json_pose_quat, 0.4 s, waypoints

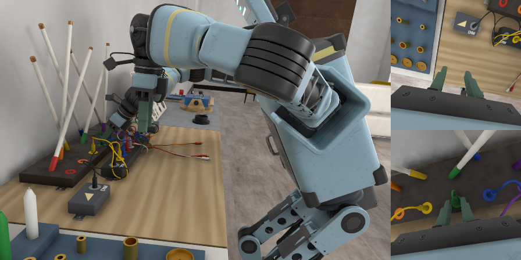R 712 -59 61, 58 0 -81, 0 -100 0, 23. L 472 324 238, 2 0 -100, 3 -100 0, 42. Base. Camera 325 975 421, 4 -96 -27, -99 -7 9
{"right": {"position": [0.712, -0.059, 0.061], "rotation": [0.001, -0.952, 0.000, -0.306], "gripper": 0.023}, "left": {"position": [0.472, 0.324, 0.238], "rotation": [0.001, -1.000, -0.015, -0.011], "gripper": 0.042}, "base": [0.000, 0.000, 0.000]}

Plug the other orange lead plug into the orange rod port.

{"right": {"position": [0.687, -0.066, 0.125], "rotation": [0.001, -0.960, 0.000, -0.281], "gripper": 0.027}, "left": {"position": [0.449, 0.232, 0.219], "rotation": [-0.004, -0.993, -0.060, 0.102]}}
